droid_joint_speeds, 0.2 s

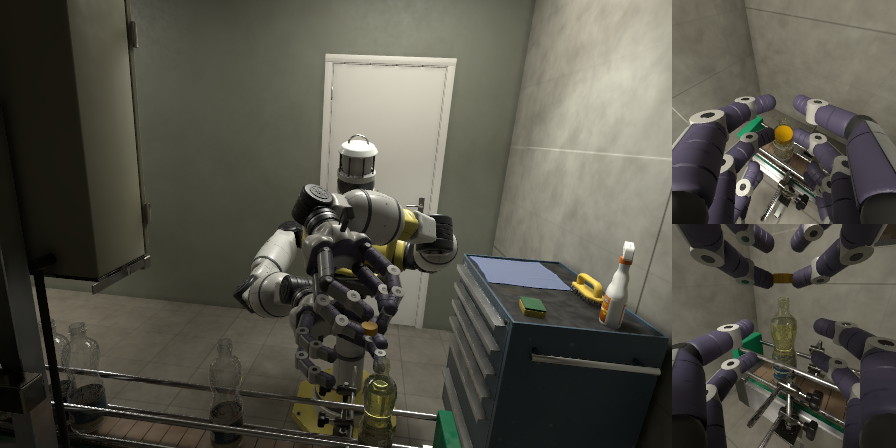R joints 77 -7 -49 63 -143 29 -76, 1021 312 181, 68 73 -2, 73 -68 0, 90, tips 29 -58 235, 29 58 234, -29 58 235, -29 -58 235. L joints 120 9 -100 50 -130 94 -13, 1055 350 305, 61 66 -43, 73 -68 0, 25, tips 29 25 235, 29 -25 235, -29 -26 235, -29 25 234. Torso joints 368. Camera 1649 486 632, -91 -33 -25, -36 93 6

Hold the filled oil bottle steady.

[0.11, -0.14, -0.08, -0.39, 0.16, -0.22, -0.14, 0.55, 0.000, 0.000, 0.000, 0.000, 0.000, 0.000, 0.000, 0.000, 0.000, 0.000, 0.000, 0.000, -0.09, -0.03, -0.02, -0.37, -0.02, -0.27, -0.16, 0.88, 0.000, 0.000, 0.000, 0.000, 0.000, 0.000, 0.000, 0.000, 0.000, 0.000, 0.000, 0.000, 0.000]
